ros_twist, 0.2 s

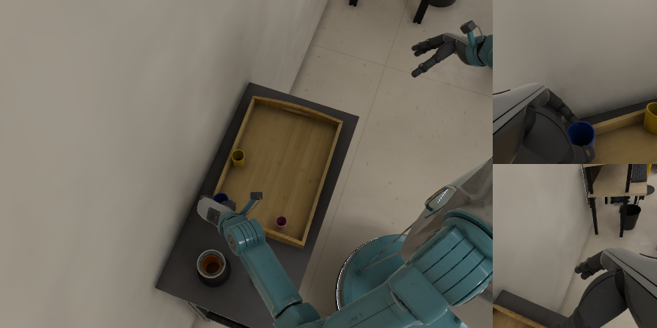R 411 -169 278, 43 66 -62, 52 -74 -42, 96, tips 15 -12 123, 21 106 124, 4 106 125. L 497 380 68, 32 -43 -85, -80 -60 0, 22, tips 15 -21 124, 15 -72 125, 6 -44 71. Base. Camera 91 559 1284, 34 -22 -92, -62 -78 -4

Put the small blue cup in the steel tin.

right_twist: {linear: {x: 0.000, y: 0.000, z: 0.000}, angular: {x: 0.00, y: 0.00, z: 0.00}}
right_gripper: {position: 0.096}
right_thumb: {thumb_x: 0.000, thumb_y: 0.000, thumb_z: 0.000}
right_index: {index_x: 0.000, index_y: 0.000, index_z: 0.000}
right_middle: {middle_x: 0.000, middle_y: 0.000, middle_z: 0.000}
left_twist: {linear: {x: -0.013, y: 0.011, z: 0.116}, angular: {x: 0.00, y: 0.00, z: 0.02}}
left_gripper: {position: 0.007}
left_thumb: {thumb_x: 0.004, thumb_y: -0.008, thumb_z: -0.001}
left_index: {index_x: 0.001, index_y: 0.007, index_z: 0.000}
left_middle: {middle_x: 0.000, middle_y: 0.000, middle_z: -0.006}
cmd_vel: {linear: {x: 0.000, y: 0.000}, angular: {z: 0.00}}
